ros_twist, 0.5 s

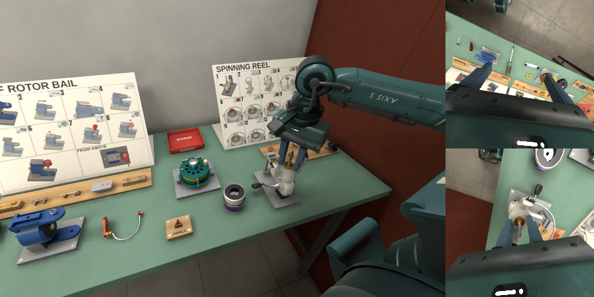R 330 -354 127, -1 0 -100, 93 37 -1, 28. L 379 365 354, 0 0 -100, 0 100 0, 110. Base. Head -29 38. Camera 105 -42 444, 69 -38 -62, -48 -88 0

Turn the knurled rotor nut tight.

right_twist: {linear: {x: 0.000, y: 0.000, z: 0.000}, angular: {x: 0.00, y: 0.00, z: 0.47}}
right_gripper: {position: 0.013}
left_twist: {linear: {x: 0.000, y: 0.000, z: 0.000}, angular: {x: 0.00, y: 0.00, z: 0.00}}
left_gripper: {position: 0.110}
cmd_vel: {linear: {x: 0.000, y: 0.000}, angular: {z: 0.000}}
head: {pan: 0.00, tilt: 0.00}
